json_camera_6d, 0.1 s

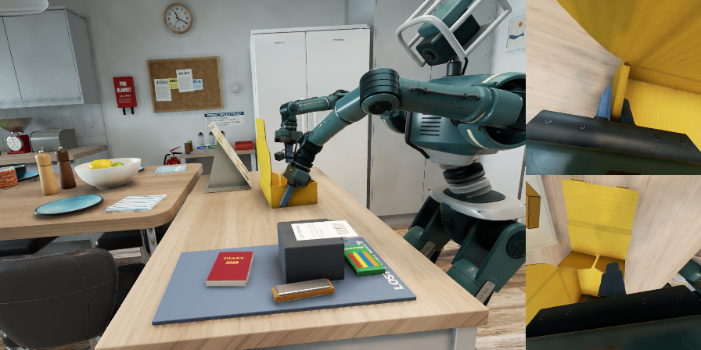R 107 -62 1225, -1 100 -2, 87 2 49, 0. L 66 88 966, -41 90 14, -15 -21 97, 9. Base. Camera 328, -6 -97 -23
{"right": {"position": [0.107, -0.062, 1.225], "rotation": [-0.488, 0.017, 0.873, 0.873, 0.016, 0.488], "gripper": 0.000}, "left": {"position": [0.066, 0.088, 0.966], "rotation": [-0.898, -0.380, -0.223, -0.149, -0.214, 0.965], "gripper": 0.009}, "base": [0.000, 0.000, 0.000]}

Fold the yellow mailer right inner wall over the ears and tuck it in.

{"right": {"position": [0.097, -0.062, 1.272], "rotation": [-0.677, 0.140, 0.722, 0.736, 0.115, 0.667], "gripper": 0.000}, "left": {"position": [0.066, 0.098, 0.969], "rotation": [-0.887, -0.404, -0.226, -0.149, -0.212, 0.966], "gripper": 0.000}, "base": [0.000, 0.000, 0.000]}
